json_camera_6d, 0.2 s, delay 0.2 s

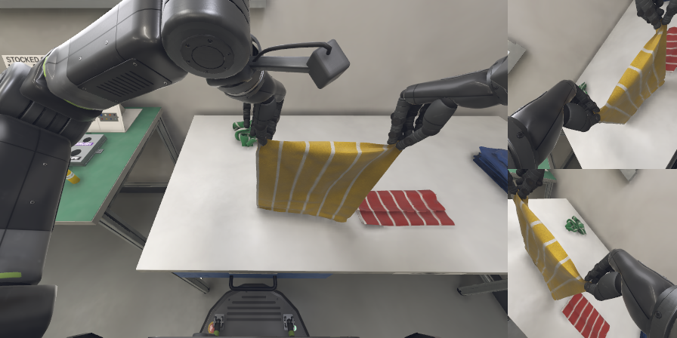R 272 -56 345, 0 64 76, -32 -72 61, 0, tips 16 36 124, 22 49 125, 4 49 125, -12 47 121, -27 49 110. L 23 -65 355, 0 65 76, -45 68 -58, 0, tips 15 -36 124, 21 -49 125, 4 -47 125, -12 -47 122, -27 -48 109. Base. Head 0 47. Camera 1373, 0 -65 -76
{"right": {"position": [0.272, -0.056, 0.345], "rotation": [-0.947, 0.249, -0.205, -0.323, -0.723, 0.611], "gripper": 0.000, "thumb": [0.016, 0.036, 0.124], "index": [0.022, 0.049, 0.125], "middle": [0.004, 0.049, 0.125], "ring": [-0.012, 0.047, 0.121], "little": [-0.027, 0.049, 0.110]}, "left": {"position": [0.023, -0.065, 0.355], "rotation": [0.892, 0.344, -0.292, -0.451, 0.680, -0.578], "gripper": 0.000, "thumb": [0.015, -0.036, 0.124], "index": [0.021, -0.049, 0.125], "middle": [0.004, -0.047, 0.125], "ring": [-0.012, -0.047, 0.122], "little": [-0.027, -0.048, 0.109]}, "base": [0.000, 0.000, 0.000], "head": [0.000, 0.821]}

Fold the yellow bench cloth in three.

{"right": {"position": [0.281, -0.065, 0.285], "rotation": [-0.920, 0.302, -0.250, -0.392, -0.703, 0.594], "gripper": 0.000, "thumb": [0.016, 0.045, 0.122], "index": [0.021, 0.044, 0.123], "middle": [0.004, 0.047, 0.124], "ring": [-0.012, 0.047, 0.121], "little": [-0.027, 0.049, 0.110]}, "left": {"position": [0.033, -0.067, 0.289], "rotation": [0.886, 0.354, -0.299, -0.463, 0.675, -0.574], "gripper": 0.000, "thumb": [0.016, -0.045, 0.121], "index": [0.020, -0.043, 0.123], "middle": [0.004, -0.047, 0.124], "ring": [-0.012, -0.048, 0.122], "little": [-0.027, -0.048, 0.109]}, "base": [0.000, 0.000, 0.000], "head": [-0.001, 0.821]}
